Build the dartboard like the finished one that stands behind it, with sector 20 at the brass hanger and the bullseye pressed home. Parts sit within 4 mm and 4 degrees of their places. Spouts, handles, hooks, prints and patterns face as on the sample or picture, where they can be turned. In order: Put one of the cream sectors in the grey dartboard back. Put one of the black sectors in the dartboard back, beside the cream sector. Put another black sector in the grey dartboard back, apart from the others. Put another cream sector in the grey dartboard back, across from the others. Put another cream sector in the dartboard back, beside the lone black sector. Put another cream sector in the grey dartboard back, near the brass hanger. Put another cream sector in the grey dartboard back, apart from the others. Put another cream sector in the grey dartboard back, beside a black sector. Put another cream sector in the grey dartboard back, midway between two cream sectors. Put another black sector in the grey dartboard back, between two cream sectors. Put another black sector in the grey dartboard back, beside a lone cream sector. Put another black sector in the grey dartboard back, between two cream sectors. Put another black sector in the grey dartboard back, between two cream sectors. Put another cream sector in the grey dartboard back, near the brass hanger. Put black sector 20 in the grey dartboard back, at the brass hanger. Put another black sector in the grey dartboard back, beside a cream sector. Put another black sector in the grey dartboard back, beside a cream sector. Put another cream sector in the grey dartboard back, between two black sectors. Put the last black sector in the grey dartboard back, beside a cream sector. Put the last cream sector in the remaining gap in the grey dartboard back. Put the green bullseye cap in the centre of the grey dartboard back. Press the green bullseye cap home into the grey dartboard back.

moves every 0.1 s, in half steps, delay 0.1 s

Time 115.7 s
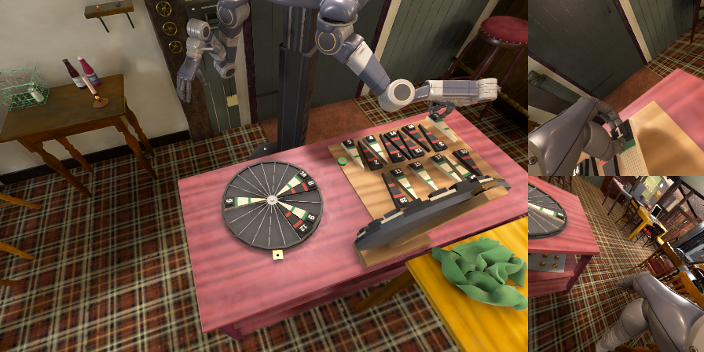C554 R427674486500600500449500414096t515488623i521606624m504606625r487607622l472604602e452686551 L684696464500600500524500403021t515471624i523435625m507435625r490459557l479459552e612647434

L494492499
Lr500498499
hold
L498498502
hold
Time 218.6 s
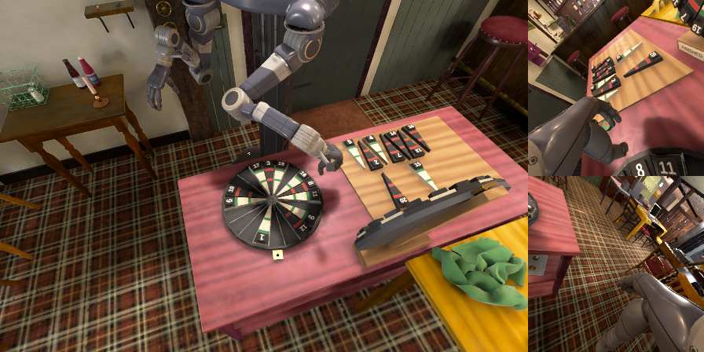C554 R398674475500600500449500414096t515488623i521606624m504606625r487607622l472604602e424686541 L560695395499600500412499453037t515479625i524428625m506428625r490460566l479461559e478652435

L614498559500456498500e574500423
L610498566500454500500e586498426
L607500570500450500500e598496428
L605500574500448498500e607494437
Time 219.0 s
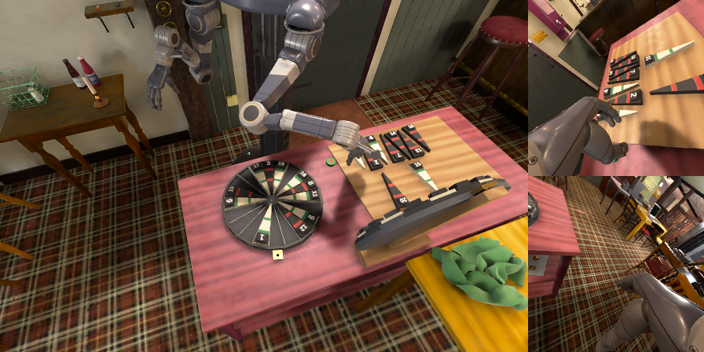C554 R398674475500600500449500414096t515488623i521606624m504606625r487607622l472604602e423686541 L588695409499600500437499422037t515479625i524428625m506428625r490460566l479461559e501651412

L604500579500448498500e619492448
L600500581500448498500e628488459
L598500583500448498500e636486472
L597502585500446498500e643484487
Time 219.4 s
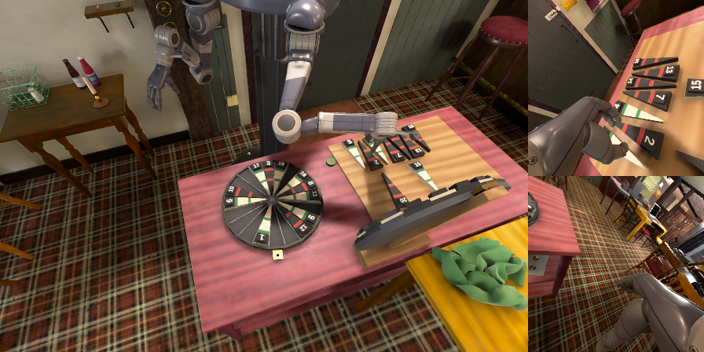C554 R399674475500600500449500414096t515488623i521606624m504606625r487607622l472604602e424686541 L611695426499600500473500404037t515479625i524428625m506428625r490460566l479461559e529649403

L593506588500446500500e645482503
L582514581500452500500e631486519
L569520573500460498500e612492531
L553526556500468498500
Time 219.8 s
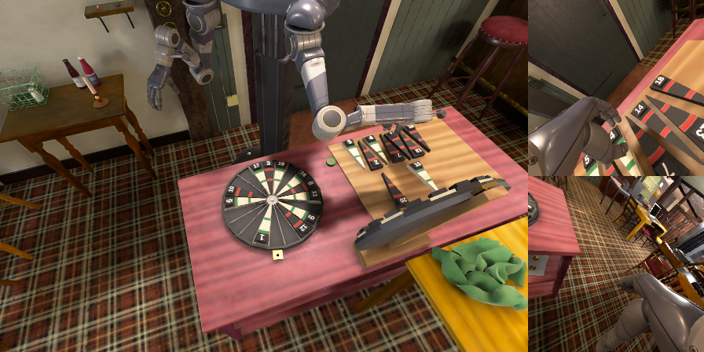C554 R399674475500600500449500414096t515488623i521606624m504606625r487607622l472604602e423686541 L631698444499600500511500401037t515479625i524428625m506428625r490460566l479461559e559645406

L539528542500474498500
L526524529500484498500
L514520518500492500500
L507510509500496500500
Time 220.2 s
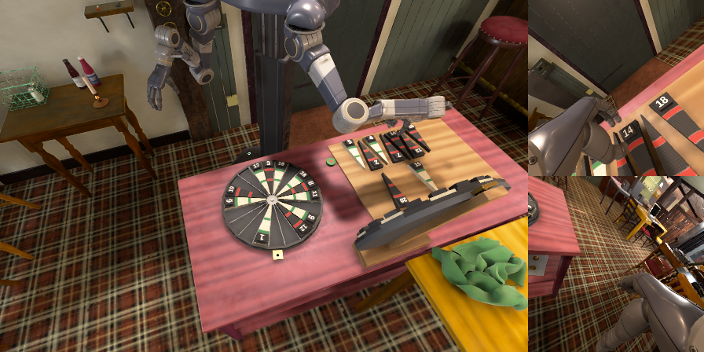C554 R399674475500600500449500414096t515488623i521606624m504606625r487607622l472604602e423686541 L639703451500600500527500404037t515479625i524428625m506428625r490460566l479461559e569646411

L502502504
hold
hold
hold
hold
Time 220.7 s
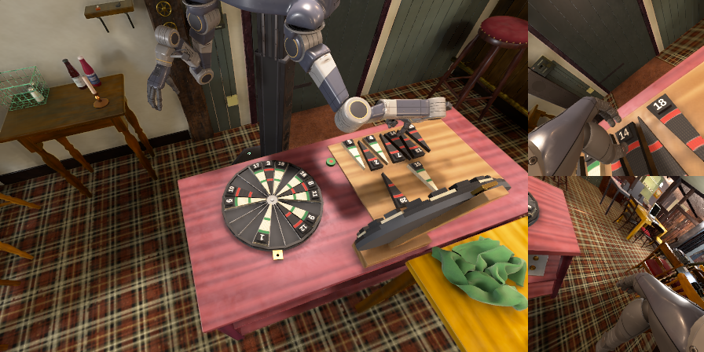C554 R399674475500600500449500414096t515488623i521606624m504606625r487607622l472604602e423686541 L640704452500600500529500404037t515479625i524428625m506428625r490460566l479461559e571646412

hold
L496498504
hold
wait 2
L500506502500498500500
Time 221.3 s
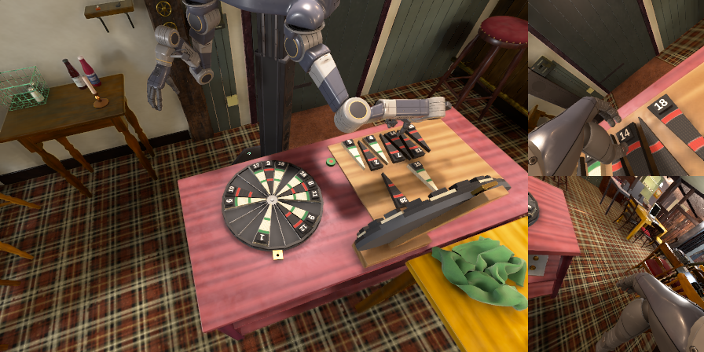C554 R399674475500600500449500414096t515488623i521606624m504606625r487607622l472604602e423686541 L640704452500600500529500404037t515479625i524428625m506428625r490460566l479461559e570646412

L498514504
L498518504
L500518504
L498516502
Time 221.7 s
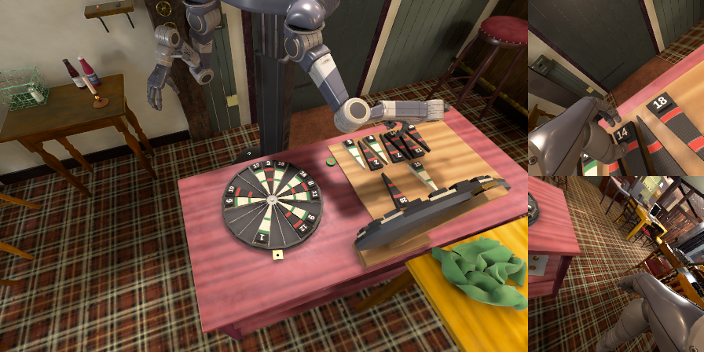C554 R399674475500600500449500414096t515488623i521606624m504606625r487607622l472604602e423686541 L640708453500600500530501404037t515479625i524428625m506428625r490460566l479461559e571648413

L498512502
L500508502
hold
hold
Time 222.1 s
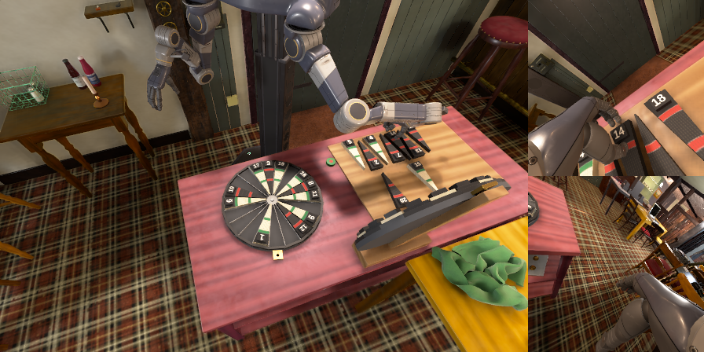C554 R399674475500600500449500414096t515488623i521606624m504606625r487607622l472604602e423686541 L640710453500600500530500404037t515479625i524428625m506428625r490460566l479461559e571649414

Lt500494500i500504500m500504500
Lm500505500
Lt500494500i500504500m500505500
Lt500494500i500505500m500505500
Lt500494500m500499500
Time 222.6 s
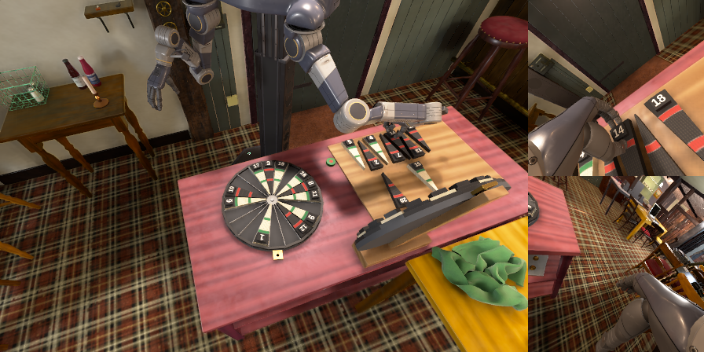C554 R399674475500600500449500414096t515488623i521606624m504606625r487607622l472604602e423686541 L640710453500600500530500404027t515474625i524432625m506432626r490460566l479461559e571649414

Lt500494500i500505500m500499500
Lt500496499i500502500m500503499
Lt501488496i499506498m500508498r500499498l500500499
Lt502480492i498510496m500511496r500500497l500500497
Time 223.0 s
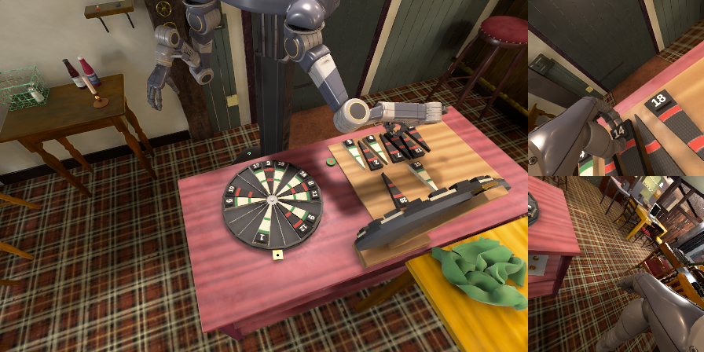C554 R399674475500600500449500414096t515488623i521606624m504606625r487607622l472604602e423686541 L640710453500600500530500404023t515471625i524434626m506434625r490460566l479461559e571649414

Lt502477491i498512496m500511496
Lt502477492r500500497
L498494502r500500497l501499498
L498486502l501499498e501490494
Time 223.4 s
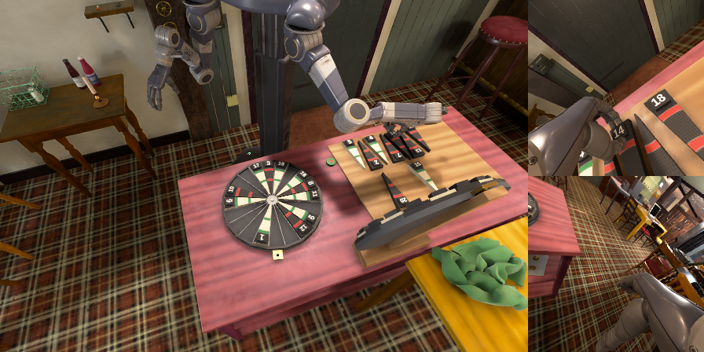C554 R399674475500600500449500414096t515488623i521606624m504606625r487607622l472604602e423686541 L640710453500600500530500404021t515470624i524434625m507434625r490460562l479460556e571649414

L500476502r500500497l501499498e501484492
L500468502
L496462498498502500500r500499497l500500498
L491456495498506500500
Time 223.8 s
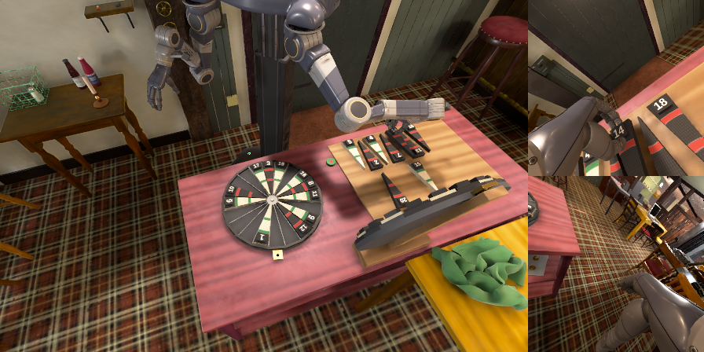C554 R399674475500600500449500414096t515488623i521606624m504606625r487607622l472604602e424686541 L639704452500600500529500404021t515470624i524435625m507434625r490460559l479459553e570646412

L484460488500510500500
L478466480500514500500r500499498l500499498
L470474469500520500500
L463482462500526500500e436502471
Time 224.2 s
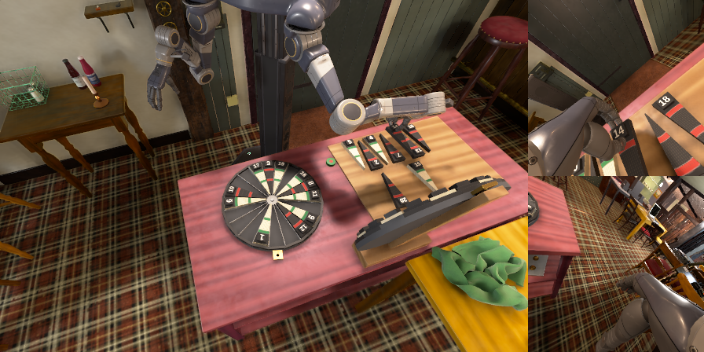C554 R399674475500600500449500414096t515488623i521606624m504606625r487607622l472604602e424686541 L635696447500600500518500402021t515470624i524435625m507434625r490459557l478459551e562645407

L456490455500532500500r499499499e422506473
L450494449500536500500e411514480
L448498448500536500500e408514487
L450500447500536500500e411512492
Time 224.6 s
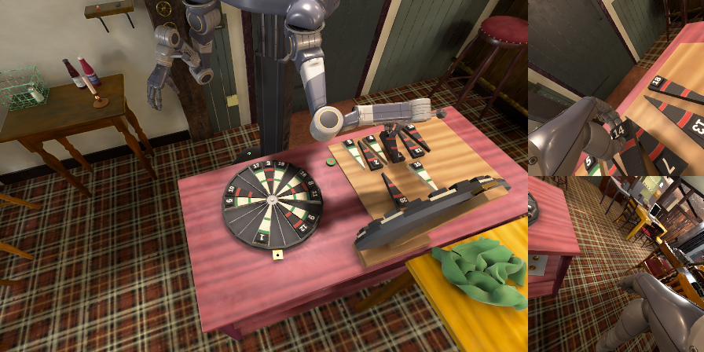C554 R399674475500600500449500414096t515488623i521606624m504606625r487607622l472604602e423686541 L624695436500600500491500400021t515470624i524435625m507434625r490458556l478458551e543647402

L450500447500536500500e413512500
L450498447500536500500e414512506
L449498445500538500500e417510512
L449498445500538502500e421510515
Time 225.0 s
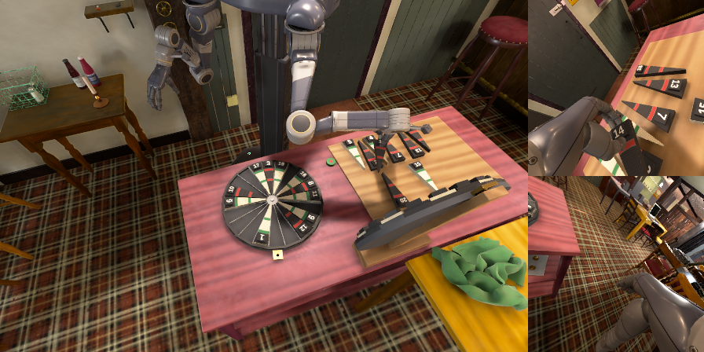C554 R399674475500600500449500414096t515488623i521606624m504606625r487607622l472604602e423686541 L612695424500600500463500407021t515470624i524435625m507434625r490458556l478458551e524650404

L448498448500536502500e426508521
L450500447498536500500e428506524
L449500445498536500500e433506526
L450498447500536500500e437506529
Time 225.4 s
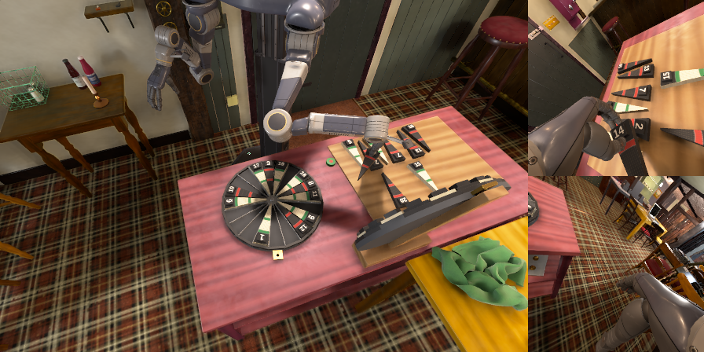C554 R399674475500600500449500414096t515488623i521606624m504606625r487607622l472604602e424686541 L602695413500600500441500419021t515470624i524435625m507434625r490458556l478458551e511651408

L450498447500538500500e443504531
L449500445500538502500e447504532
L449500445500536502500e453504532
L451498445498536500500e457502531
